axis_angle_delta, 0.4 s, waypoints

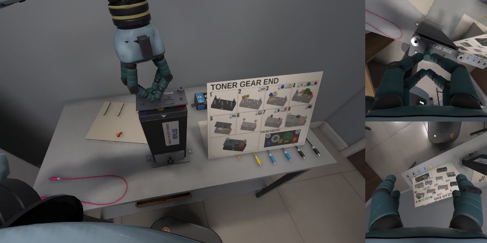R 362 -250 496, 0 0 -100, 0 100 0, 112, tips 19 -66 131, 19 66 131, -19 66 131, -19 -66 131. L 364 154 356, -10 -10 -99, 70 -71 0, 12, tips 18 15 131, 19 -12 131, -19 -6 130, -19 6 130. Base. Camera 125 19 594, 59 15 -79, 25 -97 0

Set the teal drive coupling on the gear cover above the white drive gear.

right position: 0.0 0.0 0.0
left position: 0.0 0.0 -0.4; gripper: 0.0; thumb: 0.0 -0.5 -0.2; index: 0.0 1.0 -0.4; middle: 0.0 0.7 -0.3; ring: 0.0 -0.8 -0.3
base: 0.0 0.0 0.0
